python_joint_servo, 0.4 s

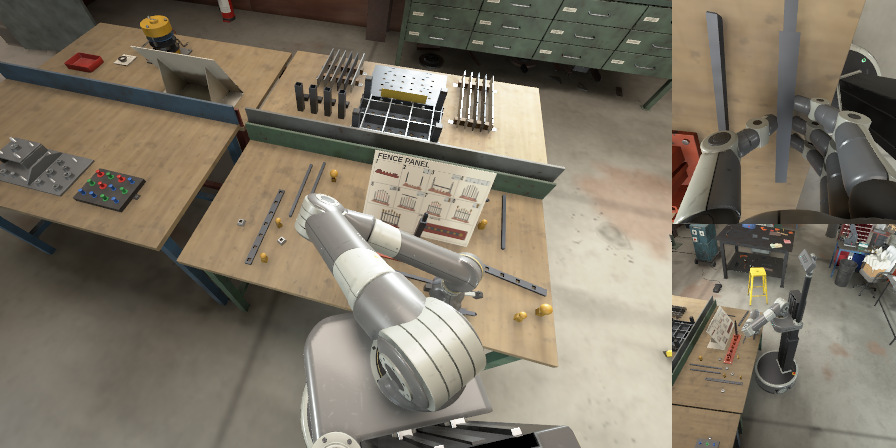R joints -23 108 -53 130 101 91 56, 252 -232 45, -1 0 -100, -93 36 1, 14, tips 0 -19 175, 30 18 177, 0 18 178, -30 18 178. Torso joints 957. Base. Head -10 58. Camera 8 145 1051, 52 -9 -85, -17 -98 0
arm.servo_j([-0.404, 1.883, -0.921, 2.275, 1.769, 1.583, 0.981])
arm.gripper.move(0.014)
arm.move_thumb(0.000, -0.019, 0.175)
arm.move_index(0.030, 0.018, 0.177)
arm.move_middle(0.000, 0.018, 0.178)
arm.move_ring(-0.030, 0.018, 0.178)
torso.move(0.957)
base.move(0.000, 0.000, 0.000)
head.move(-0.176, 1.014)

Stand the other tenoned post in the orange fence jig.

arm.servo_j([-0.333, 1.831, -1.020, 2.182, 1.431, 1.636, 0.846])
arm.gripper.move(0.001)
arm.move_thumb(0.000, 0.003, 0.164)
arm.move_index(0.030, 0.006, 0.173)
arm.move_middle(0.000, 0.005, 0.173)
arm.move_ring(-0.030, 0.007, 0.173)
